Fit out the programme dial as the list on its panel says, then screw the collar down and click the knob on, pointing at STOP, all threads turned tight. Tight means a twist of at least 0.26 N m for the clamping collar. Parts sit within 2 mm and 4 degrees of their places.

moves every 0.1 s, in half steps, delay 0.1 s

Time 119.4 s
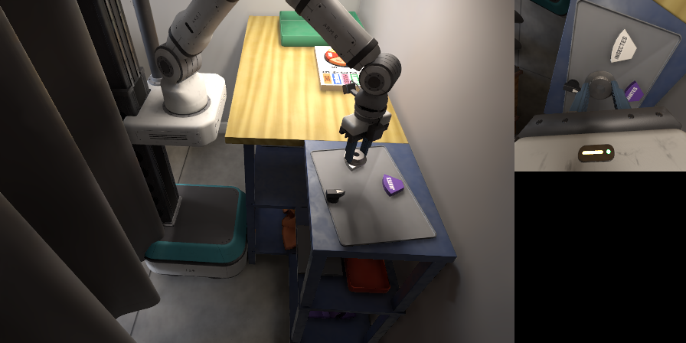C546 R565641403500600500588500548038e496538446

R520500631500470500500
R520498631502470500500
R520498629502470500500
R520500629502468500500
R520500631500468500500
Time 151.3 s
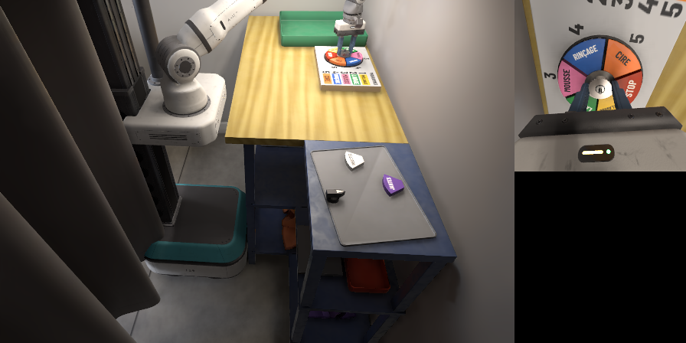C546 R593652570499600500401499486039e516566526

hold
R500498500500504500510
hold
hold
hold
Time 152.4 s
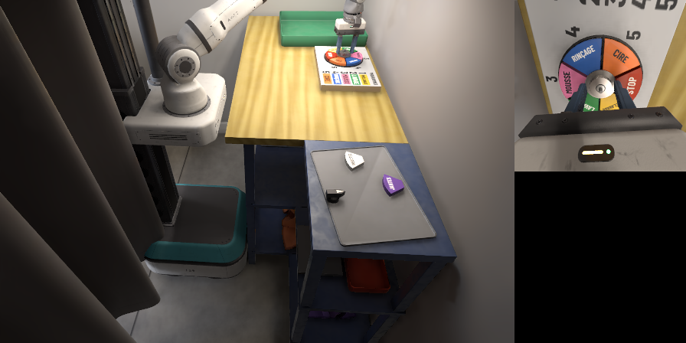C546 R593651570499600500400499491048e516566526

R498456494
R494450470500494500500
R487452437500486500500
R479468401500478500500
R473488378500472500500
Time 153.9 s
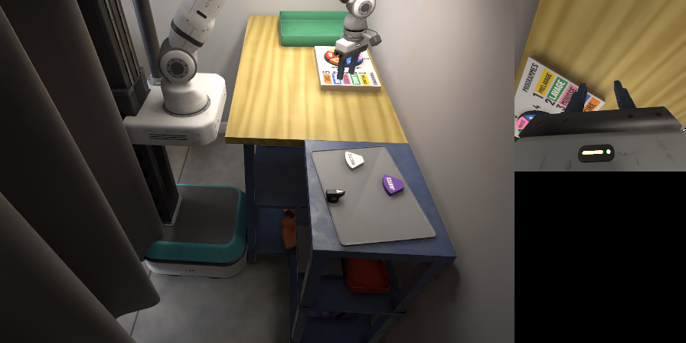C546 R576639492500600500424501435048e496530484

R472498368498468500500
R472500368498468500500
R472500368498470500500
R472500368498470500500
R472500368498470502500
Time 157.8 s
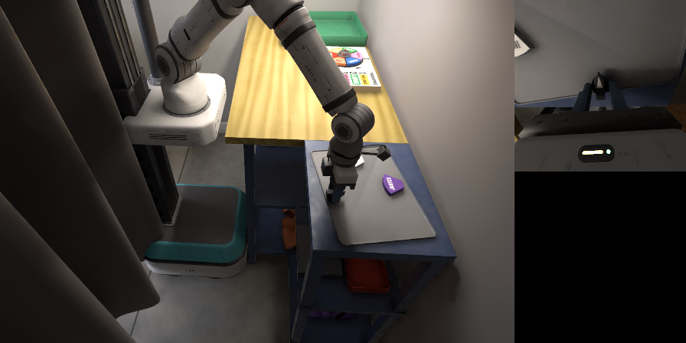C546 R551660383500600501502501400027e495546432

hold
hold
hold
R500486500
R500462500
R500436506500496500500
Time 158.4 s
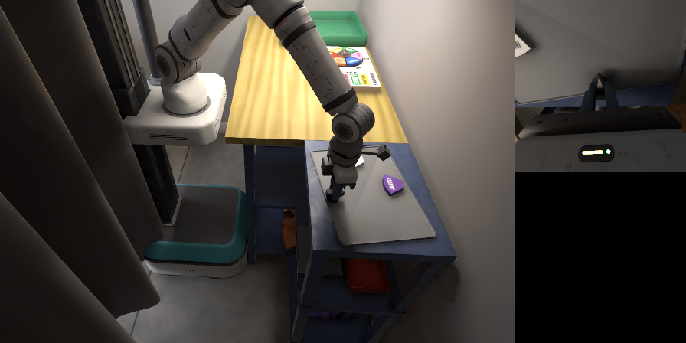C546 R551659383500600501502501400015e495545432

R503418520500490500500
R510420551500476500500
R519438589500460500500
R525462618500446500500
R528484630500440500500
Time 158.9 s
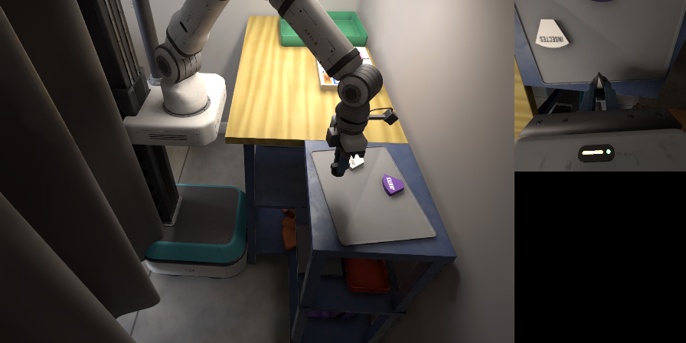C546 R553641393500600500519500402015e490535442

R528496632500438500500
R528500632500438500500
R528500632502438500500
R528500632502438500500
R528500632500438500500
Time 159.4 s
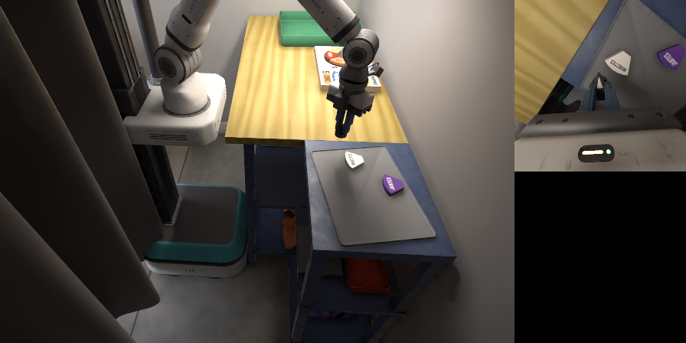C546 R561639428500600500569500427015e490529459

R530498634500438500500
R528500634502438500500
R528500632502438500500
R528500632502438500500
R528500634500438500500
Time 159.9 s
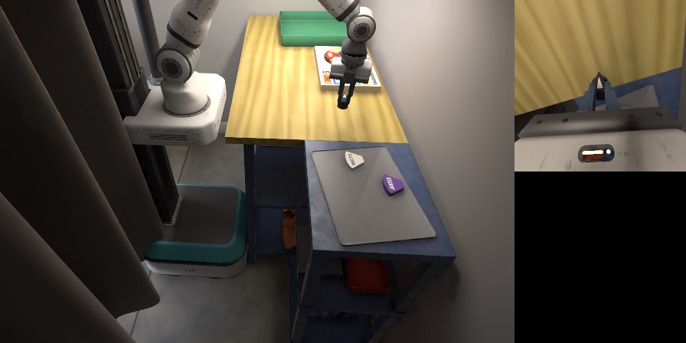C546 R569639463500600500597500477015e492528474

R528500632500438500500
R530498632502438500500
R528500632502440500500
R528500632502440500500
R528500632502438500500
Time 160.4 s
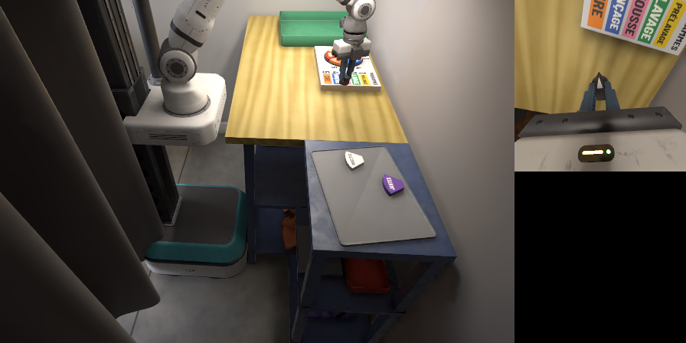C546 R577639502500600500592501538015e499533491

R530500632502438500500
R530500632500438500500
R528500634500438498500
R528498632502438498500
R528498632502440500500
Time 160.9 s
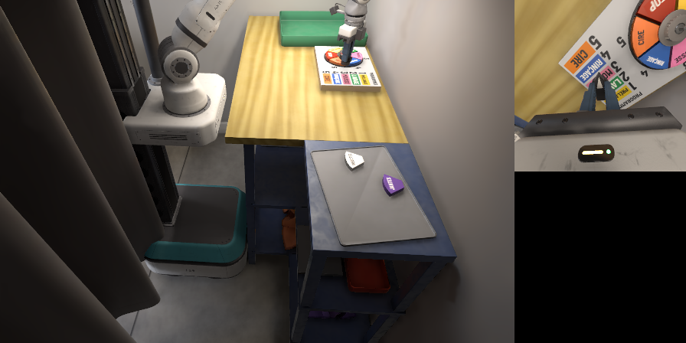C546 R584639533500600499561501579015e505541505

R528502628502442500500
R525508620500444500500
R519510599500454500500
R515512569502468500500
R509508539502480500500
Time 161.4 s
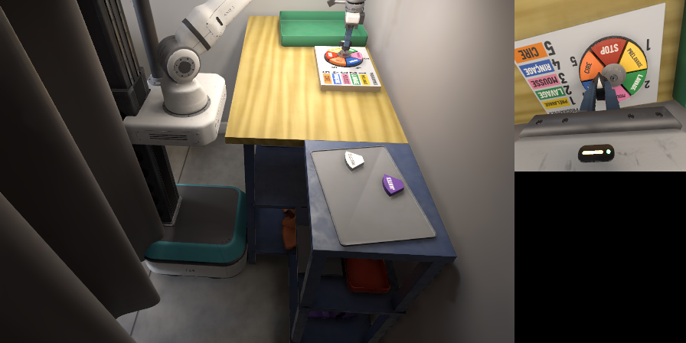C546 R591640565499600499514501599015e513558522

hold
hold
hold
R500500500
hold
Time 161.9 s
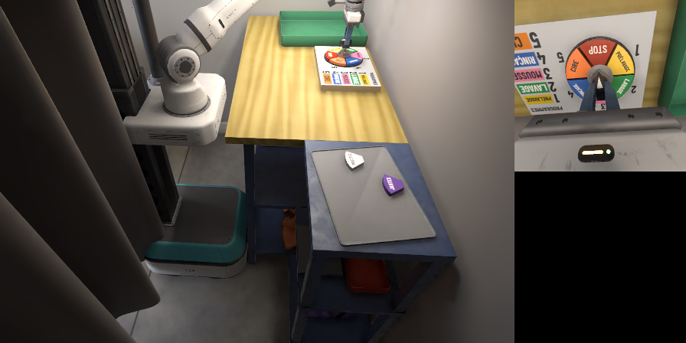C546 R593641570499600500505500600015e514562525

R500502500
R500506498
R498510498
R498512500
R500510500
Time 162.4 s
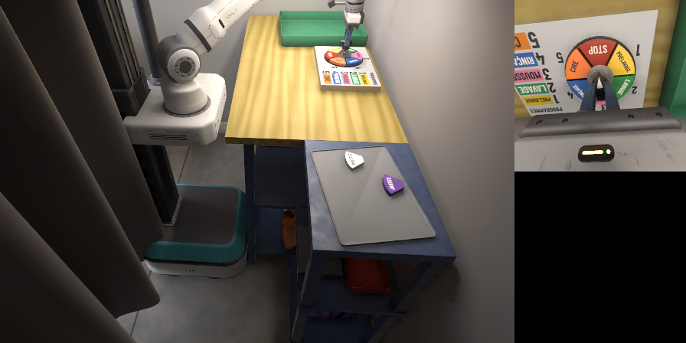C546 R592643570499600500506500600015e514563525

R500512500
R500512500
hold
hold
hold
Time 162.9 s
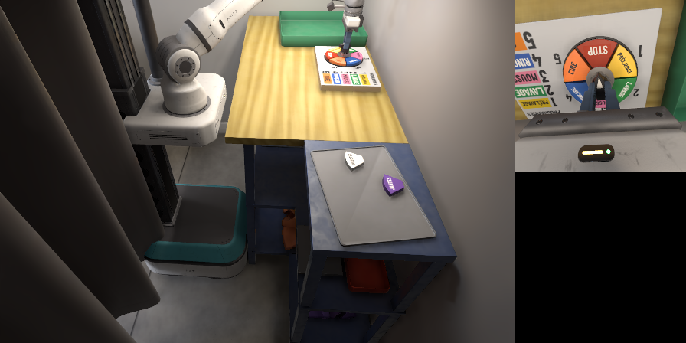C546 R592646570499600500506500600015e515563525

R500506500
R500514500
R500520500
R500530500500500500500
R500538500
R500542500
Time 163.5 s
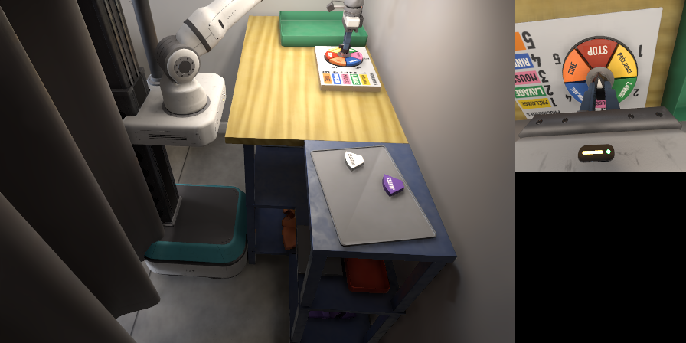C546 R592646570500600500506500600015e515563525

R500544500
R500542500
R500528500
R500514500
R500504500
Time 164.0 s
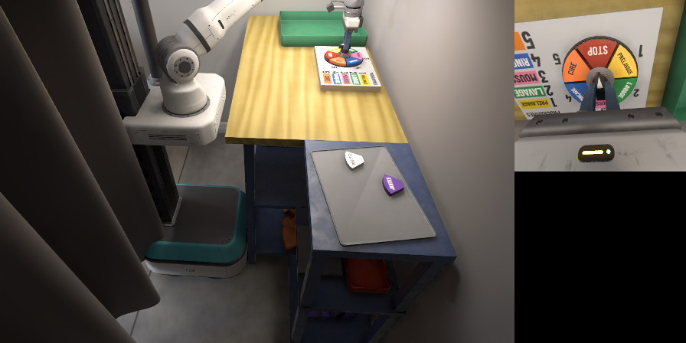C546 R592646570500600500506500600015e515564525

R500496500
R500494500
hold
hold
R500494500500500498535
hold
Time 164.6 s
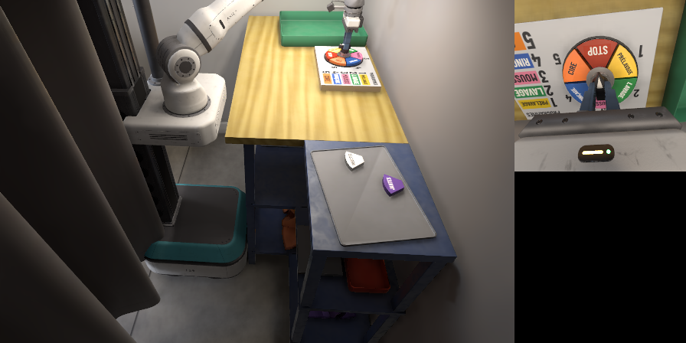C546 R593646570499600500506500600015e515563525

hold
hold
R498502500500500500500
hold
hold
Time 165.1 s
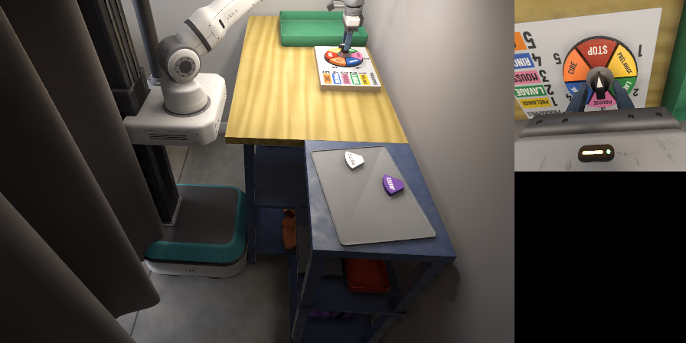C546 R592645570500600500506500600049e515563525

hold
R500494500
R500484500
R500472500
R500462500
R500450500
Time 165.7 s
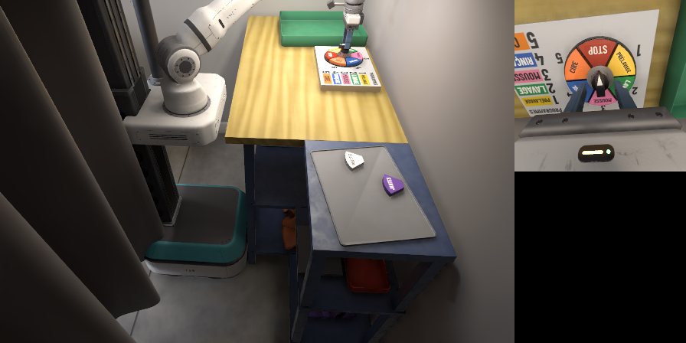C546 R592642570500600500506500600050e514562525

R498436498
R492430495
R479430488
R471446484
R469472482
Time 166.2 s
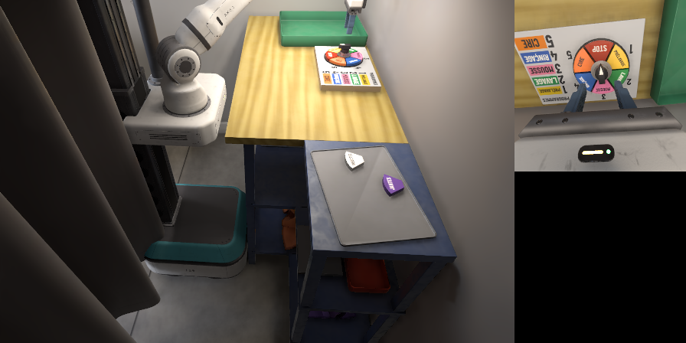C546 R591626569500600500506500600050e511556523

R477496486
R489502493
hold
hold
hold
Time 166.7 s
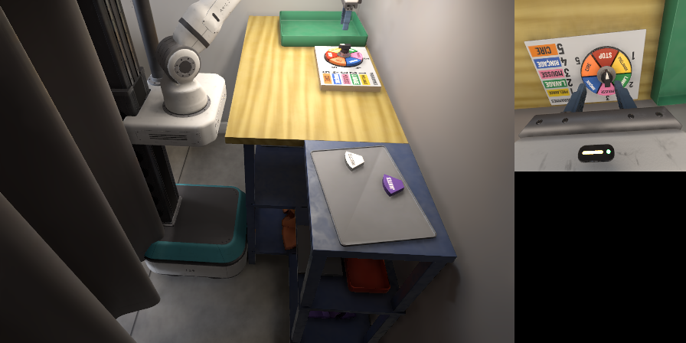C546 R586623566500600500506500600050e506549520

hold
hold
hold
hold
hold
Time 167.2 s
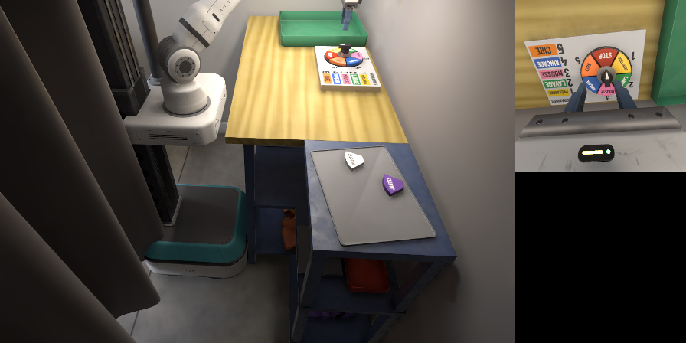C546 R586623566500600500506500600050e506550520

hold
hold
hold
hold
hold
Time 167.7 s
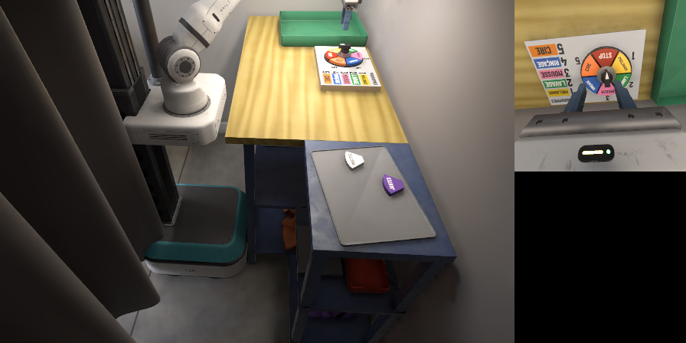C546 R586623566500600500506500600050e506550520

done
